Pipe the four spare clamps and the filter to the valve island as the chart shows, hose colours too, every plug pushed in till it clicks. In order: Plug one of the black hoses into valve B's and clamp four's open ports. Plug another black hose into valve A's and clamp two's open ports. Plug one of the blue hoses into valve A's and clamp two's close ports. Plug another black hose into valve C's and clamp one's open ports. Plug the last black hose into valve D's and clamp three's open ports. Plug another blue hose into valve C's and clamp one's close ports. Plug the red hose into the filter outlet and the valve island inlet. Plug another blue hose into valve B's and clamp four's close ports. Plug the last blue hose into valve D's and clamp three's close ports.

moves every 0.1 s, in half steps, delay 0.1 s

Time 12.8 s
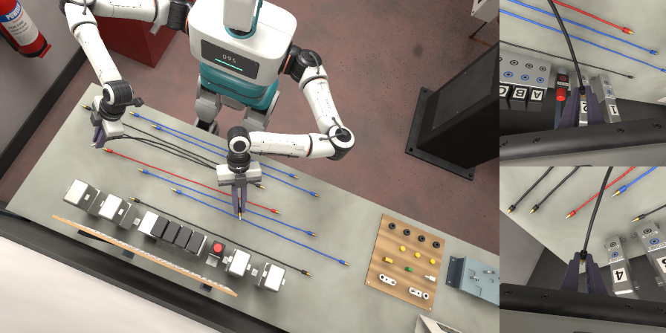C572 R404762348458587476549500413012e399695431 L517761296505580441600500508013e588716337

R519492497500464500500 L427496547502528500500
R519494497500464498500 L428504543502530500500
R517500495500464498500 L429514537500530500500
R514512488500464500500e489510518 L433532526500528500500
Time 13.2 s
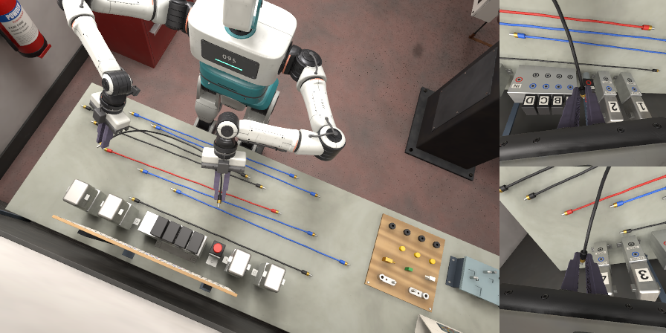C572 R409761347466588465572500430012e396698437 L501762305492581441599499486013e581715336

R509526479500466500500 L439550512502528502500
R501550468500468498500 L455564493502522502500
R495572459500470498500 L469572477500516500500
R487582453500476500500 L477576468500512500500
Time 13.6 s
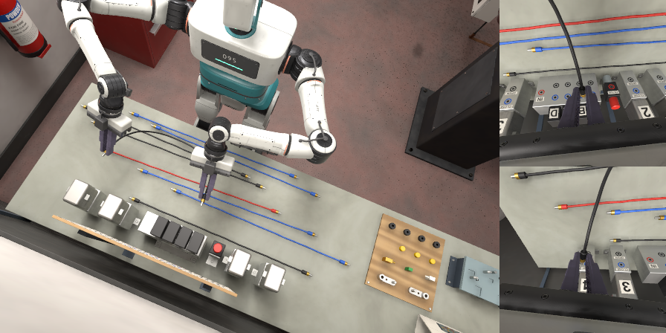C572 R409771340476588459587500450012e394703436 L490776305483581444595499469013e577722335

R484586451500482500500 L483576465500510502500
R480588448498484500500 L484572463500508502500
R480584446498488500500e506536461 L484568459
R480572450498494500500e513526456 L484556461500502500500
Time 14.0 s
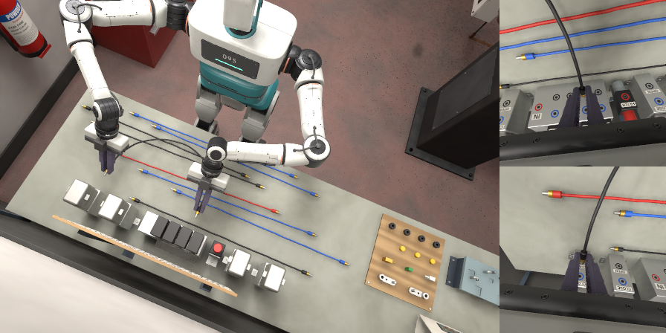C572 R405791329482588456592500461012e394712427 L487792296479581445593500464013e575731334

R483554457e512526461 L487540467
R490528476e508516477 L493520481
R495508493
hold
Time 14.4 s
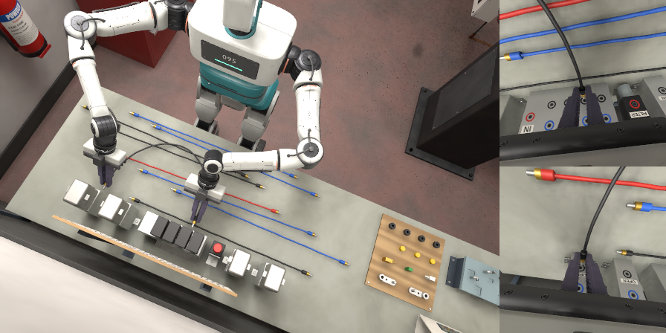C572 R403798323482588455593500462012e396715422 L485797292479581445593500464013e573734335

R500500500500500500500
R500500498 L500500498
R497500491502498500500 L498500489502500500500
R493500483504498501500 L493500481504502501500
